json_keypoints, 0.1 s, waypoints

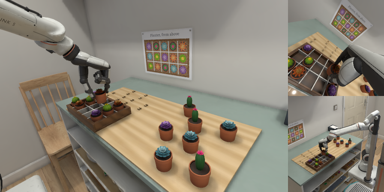R 500 247 134, 1 0 -100, 100 2 1, 28, tips 21 33 177, 21 100 178, 9 64 92, -15 60 81, -31 59 74. Base. Camera 201 -396 375, 60 70 -39, 72 -68 -10
{"arm": {"points": [498.7, 247.6, 253.6, 476.1, 246.6, 133.3, 523.8, 247.5, 133.8], "thumb": [21.1, 32.6, 176.8], "index": [20.9, 99.6, 178.2], "middle": [9.3, 63.5, 91.7], "ring": [-14.5, 59.7, 81.4], "little": [-31.0, 58.9, 73.7]}, "base": [0.0, 0.0, 0.000]}

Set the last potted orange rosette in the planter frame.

{"arm": {"points": [495.3, 253.5, 229.0, 479.1, 253.1, 109.0, 511.5, 253.3, 109.0], "thumb": [22.3, 38.2, 176.1], "index": [21.6, 92.8, 177.2], "middle": [9.3, 63.6, 91.8], "ring": [-14.8, 60.1, 81.2], "little": [-30.4, 58.9, 73.6]}, "base": [0.2, 0.4, 0.000]}
